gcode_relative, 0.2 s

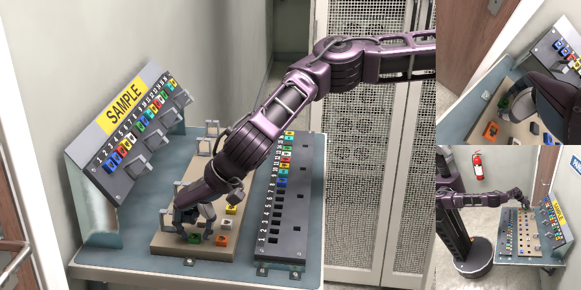R 606 112 37, 0 0 -100, 100 3 0, 16, tips 12 19 104, 13 59 106, 6 37 62, -8 34 55, -18 33 50. Base. Camera 380 789 597, 22 -85 -47, -97 -23 -5

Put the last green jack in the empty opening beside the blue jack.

G91 G1 X0.0 Y-0.1 Z-3.9 A0.0 B0.0 C0.0 S16.3
